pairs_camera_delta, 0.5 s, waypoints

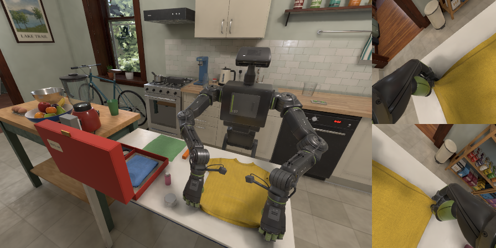R 54 352 748, 11 75 65, -39 63 -67, 0, tips 15 50 119, 22 60 126, 5 39 118, -13 55 123, -30 57 110. L 300 404 647, 10 75 65, 41 -63 66, 0, tips 11 -57 116, 22 -54 124, 3 -64 126, -13 -59 123, -29 -61 110. Base. Camera 1469, 1 -89 -45

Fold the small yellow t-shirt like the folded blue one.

R: position x=-2 y=+2 z=-6 rotation rx=-4.3 ry=-0.9 rz=+1.6 grip=+50 thumb thumb_x=-1 thumb_y=-33 thumb_z=+4 index index_x=-1 index_y=+23 index_z=-1 middle middle_x=-1 middle_y=+39 middle_z=+7 ring ring_x=+1 ring_y=+23 ring_z=-1 little little_x=+2 little_y=+23 little_z=-1 | L: position x=-3 y=+3 z=-5 rotation rx=-4.1 ry=-0.9 rz=+1.8 grip=+49 thumb thumb_x=+5 thumb_y=+41 thumb_z=+9 index index_x=-1 index_y=-28 index_z=+1 middle middle_x=+2 middle_y=-13 middle_z=-1 ring ring_x=+0 ring_y=-18 ring_z=-1 little little_x=+1 little_y=-18 little_z=-1
